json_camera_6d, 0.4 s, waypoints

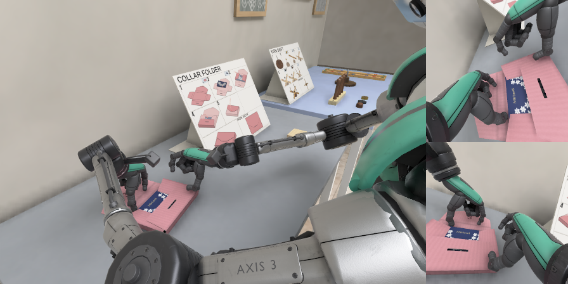R -95 107 734, -51 77 37, -66 -63 40, 39, tips 15 10 113, 15 83 114, 6 44 74, -10 41 66, -22 39 60. L -199 149 705, 5 89 45, -6 45 -89, 46, tips 13 -5 123, 15 -89 124, 6 -43 74, -10 -40 66, -22 -39 59. Base. Camera 1289, 1 -89 -46
{"right": {"position": [-0.095, 0.107, 0.734], "rotation": [-0.543, 0.040, -0.839, -0.665, -0.631, 0.400], "gripper": 0.039, "thumb": [0.015, 0.010, 0.113], "index": [0.015, 0.083, 0.114], "middle": [0.006, 0.044, 0.074], "ring": [-0.010, 0.041, 0.066], "little": [-0.022, 0.039, 0.060]}, "left": {"position": [-0.199, 0.149, 0.705], "rotation": [0.997, -0.011, -0.078, -0.065, 0.451, -0.890], "gripper": 0.046, "thumb": [0.013, -0.005, 0.123], "index": [0.015, -0.089, 0.124], "middle": [0.006, -0.043, 0.074], "ring": [-0.010, -0.040, 0.066], "little": [-0.022, -0.039, 0.059]}, "base": [0.000, 0.000, 0.000]}

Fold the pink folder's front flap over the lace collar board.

{"right": {"position": [-0.097, 0.111, 0.738], "rotation": [-0.542, 0.046, -0.839, -0.664, -0.634, 0.395], "gripper": 0.039, "thumb": [0.010, 0.008, 0.114], "index": [0.015, 0.083, 0.114], "middle": [0.006, 0.044, 0.075], "ring": [-0.010, 0.040, 0.066], "little": [-0.021, 0.039, 0.060]}, "left": {"position": [-0.203, 0.145, 0.703], "rotation": [0.997, -0.016, -0.081, -0.065, 0.455, -0.888], "gripper": 0.048, "thumb": [0.015, -0.004, 0.123], "index": [0.015, -0.089, 0.124], "middle": [0.006, -0.043, 0.074], "ring": [-0.010, -0.040, 0.067], "little": [-0.021, -0.039, 0.059]}, "base": [0.000, 0.000, 0.000]}
